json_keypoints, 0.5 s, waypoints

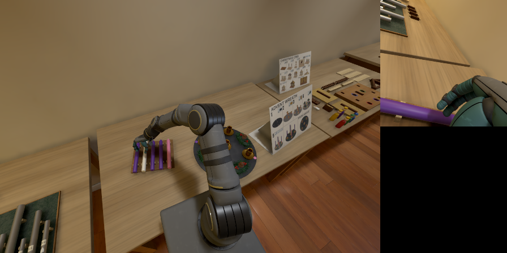R 509 212 96, -22 18 -96, 63 77 0, 36, tips 12 15 104, 17 63 105, 4 63 105. Base. Head -22 48. Camera 13 129 766, 62 -25 -74, -37 -93 0
{"arm": {"points": [534.8, 191.3, 211.6, 491.3, 191.0, 96.3, 526.4, 234.0, 96.3], "thumb": [12.1, 15.3, 104.0], "index": [17.4, 63.5, 105.3], "middle": [3.7, 63.4, 105.4]}, "base": [0.0, 0.0, 0.000], "head": [-0.383, 0.837]}

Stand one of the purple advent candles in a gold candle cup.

{"arm": {"points": [531.7, 253.7, 193.6, 502.2, 231.8, 76.0, 515.8, 286.1, 75.8], "thumb": [12.2, 15.0, 104.1], "index": [17.4, 63.3, 105.3], "middle": [3.7, 63.6, 105.5]}, "base": [-0.3, 0.2, 0.000]}
